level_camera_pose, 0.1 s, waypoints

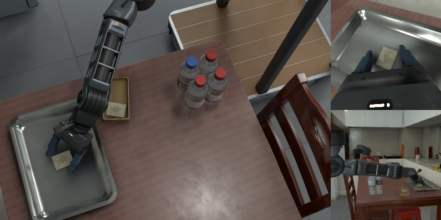R -216 1410 383, -44 67 -60, -81 -1 58, 74. Camera 2198, 7 93 37, 100 -7 0
R446852346456567440419499558074

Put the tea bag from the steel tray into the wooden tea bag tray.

R446853346456567440419499559074
